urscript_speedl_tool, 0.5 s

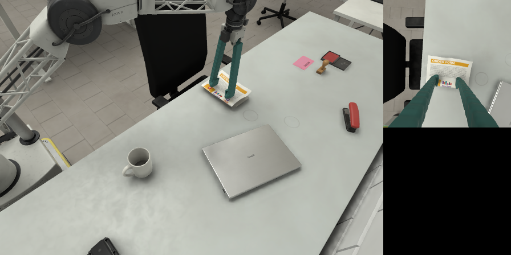R 171 726 802, 0 100 0, 65 0 -76, 77. Camera 1535, 3 79 61, 100 -4 0

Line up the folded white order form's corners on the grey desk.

speedl(in_tool([-0.016, 0.001, 0.036, 0.00, 0.00, 0.00]), a=5)
rq_move(152)
